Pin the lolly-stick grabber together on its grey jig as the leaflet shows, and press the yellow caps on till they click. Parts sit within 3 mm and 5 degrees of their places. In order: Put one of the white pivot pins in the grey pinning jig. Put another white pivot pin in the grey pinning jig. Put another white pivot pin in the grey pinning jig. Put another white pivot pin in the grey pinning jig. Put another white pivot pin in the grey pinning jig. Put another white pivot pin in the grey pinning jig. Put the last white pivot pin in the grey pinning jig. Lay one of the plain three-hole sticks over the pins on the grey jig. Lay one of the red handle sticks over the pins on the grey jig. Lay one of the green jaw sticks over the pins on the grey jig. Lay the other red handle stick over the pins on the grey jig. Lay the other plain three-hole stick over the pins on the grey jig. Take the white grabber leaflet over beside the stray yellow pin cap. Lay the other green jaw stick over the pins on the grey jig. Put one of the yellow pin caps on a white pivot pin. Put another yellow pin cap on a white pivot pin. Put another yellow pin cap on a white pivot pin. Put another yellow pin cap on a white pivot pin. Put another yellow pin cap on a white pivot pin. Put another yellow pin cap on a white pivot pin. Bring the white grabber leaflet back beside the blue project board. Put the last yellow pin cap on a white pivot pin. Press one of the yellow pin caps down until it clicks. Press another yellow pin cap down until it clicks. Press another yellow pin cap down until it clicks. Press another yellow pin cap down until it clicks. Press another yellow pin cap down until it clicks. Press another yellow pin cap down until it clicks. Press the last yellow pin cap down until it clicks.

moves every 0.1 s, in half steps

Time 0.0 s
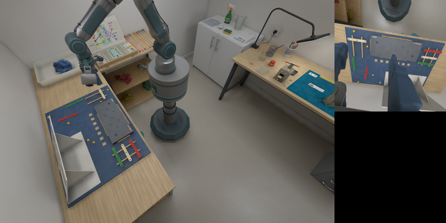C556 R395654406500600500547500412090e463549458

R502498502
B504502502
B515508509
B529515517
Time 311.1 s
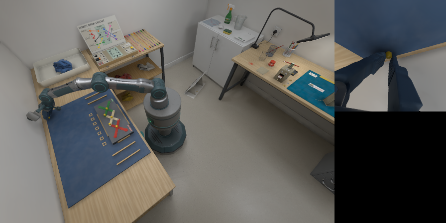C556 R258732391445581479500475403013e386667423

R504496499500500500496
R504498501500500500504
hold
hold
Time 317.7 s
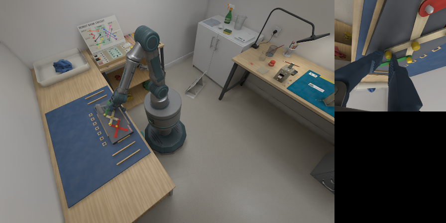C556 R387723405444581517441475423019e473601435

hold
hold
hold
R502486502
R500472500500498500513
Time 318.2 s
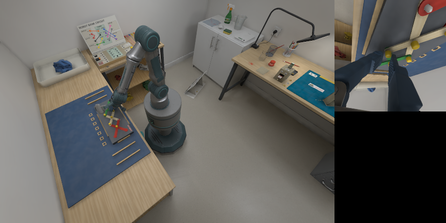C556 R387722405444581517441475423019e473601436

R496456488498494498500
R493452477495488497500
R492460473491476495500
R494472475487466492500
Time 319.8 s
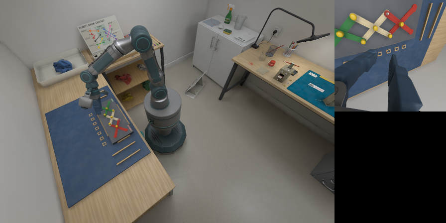C556 R381698378502588453524454415032e465602436

R500480474497454476500
R501486478499466482500
R501492482501478490500
R500498486
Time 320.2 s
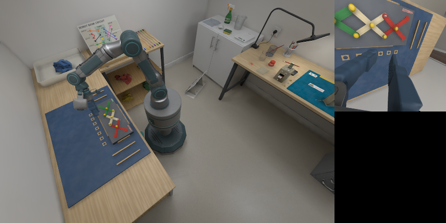C556 R381696374521587455537450422032e451605432

R501500492
hold
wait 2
B500500501
B500500503
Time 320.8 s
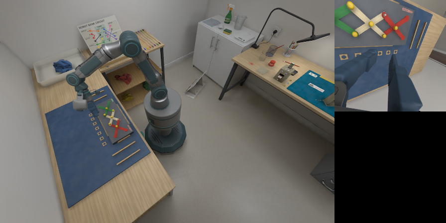C556 R381696373521587455537450422032e450606431

B500501507
B499502511
B499503516
B499503520
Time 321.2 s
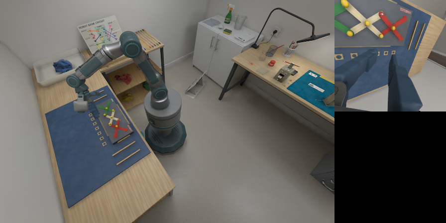C556 R383696370523587456540450423032e451606430

B499503524
B499503527
B499504531
B498505535
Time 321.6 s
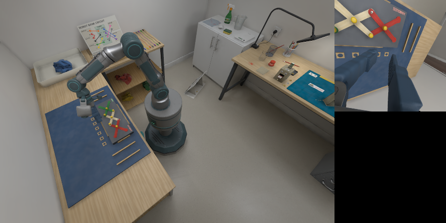C556 R390696361526587457545450426032e454606426

B498506539
B498506543
B498506546
B498507549
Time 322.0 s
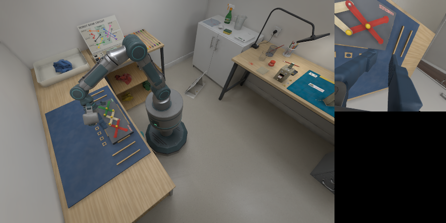C556 R403696349531587461554450432032e458606421

B497508553
B497508557
B497508560
B497508563
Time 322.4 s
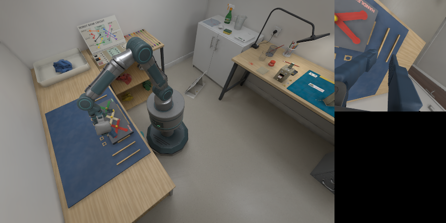C556 R420696337536587465563450440032e465606415

B497509565
B497510568
B496510571
B496510574
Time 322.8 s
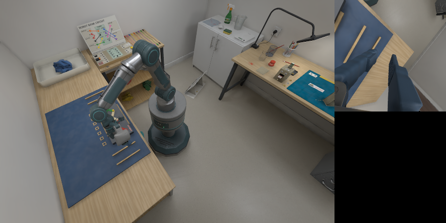C556 R448696323542587474574450455032e475606410

B496510577
B496511579
B496511581
R502498502 B496511583
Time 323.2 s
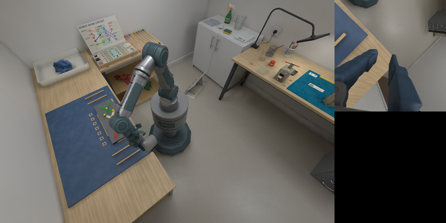C556 R476696316547587483581450470032e487606406

B495512585
B495512586
B495512587
B495512589
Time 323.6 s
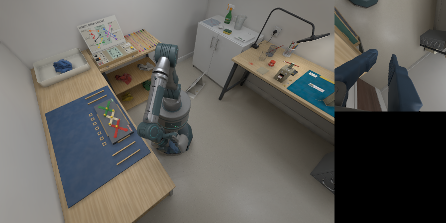C556 R516696315550587496586450493032e501606405

B495513591
B495513592
B495512592
B495512593
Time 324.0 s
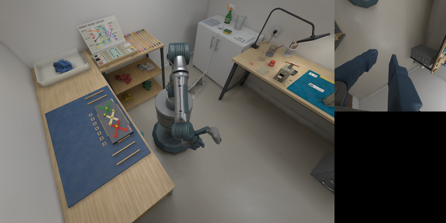C556 R553696325549587509585450515032e516606408

B495513594
B495513594
B495513594
B495513594
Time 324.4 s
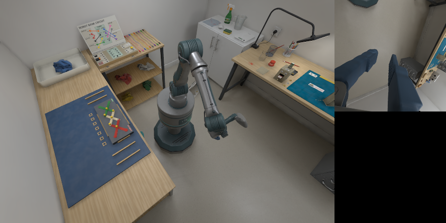C556 R588696344545587521578450537032e529606414

B495513594
B495512593
B495512593
B495513592
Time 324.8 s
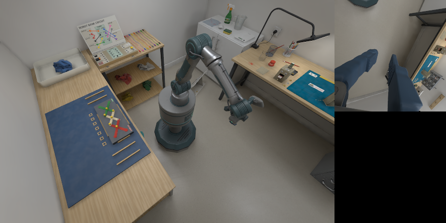C556 R615696372538587533566450557032e541606424

B495513591
B495512590
B495512589
B495512588
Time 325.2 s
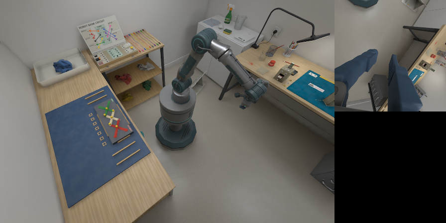C556 R633696401529587540551450570032e549606436

B496512586
B496511584
B496511582
B495511581
